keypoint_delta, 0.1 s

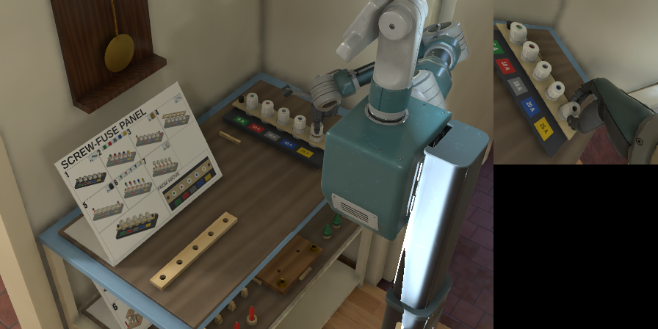R 204 1205 1500, -1 100 0, 19 0 98, 27, tips 13 25 124, 24 67 125, 7 67 125, -10 43 56, -22 41 51. Base. Camera 1309, 0 67 74, 100 0 0

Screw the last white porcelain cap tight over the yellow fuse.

R498501501490499522514499478t504519495i499492498m500493498r500500500l500500500 B500500500
